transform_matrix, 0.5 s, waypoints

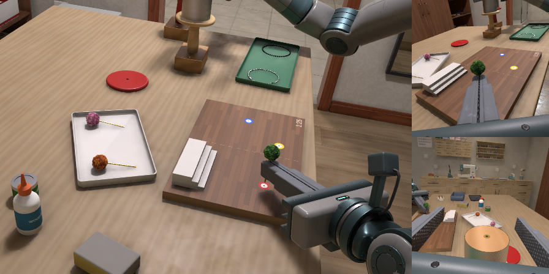R 667 -298 187, 25 96 -7, 96 -26 -9, 128. L 502 114 53, 48 -84 -26, -87 -50 0, 1. Camera 598 660 460, 1 -83 -55, -99 -8 11
right matrix: 0.107 0.961 0.255 0.667 0.045 -0.261 0.964 -0.298 0.993 -0.092 -0.071 0.187; gripper: 0.128
left matrix: 0.128 -0.868 0.481 0.502 -0.229 -0.497 -0.837 0.114 0.965 -0.003 -0.262 0.053; gripper: 0.001

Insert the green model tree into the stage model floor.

right matrix: 0.107 0.961 0.255 0.666 0.044 -0.260 0.964 -0.298 0.993 -0.092 -0.070 0.187
left matrix: 0.128 -0.868 0.480 0.502 -0.228 -0.497 -0.837 0.112 0.965 -0.002 -0.262 0.045; gripper: 0.000
